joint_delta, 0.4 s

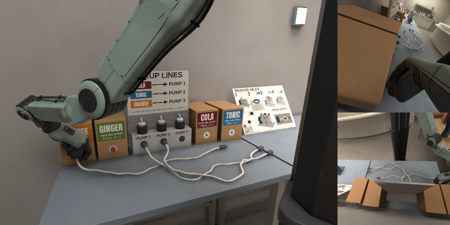R joints -13 39 47 -28 -103 149, 683 15 60, 28 -9 -95, -66 -74 -13, 13, tips 19 41 148, 30 72 149, 8 74 149, -14 51 67. Torso joints 779. Base. Camera -80 327 438, 62 -74 -26, -77 -64 -1

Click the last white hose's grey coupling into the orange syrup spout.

R507534438501530507487t506539481i497478491m499479490r500500500 B500500500
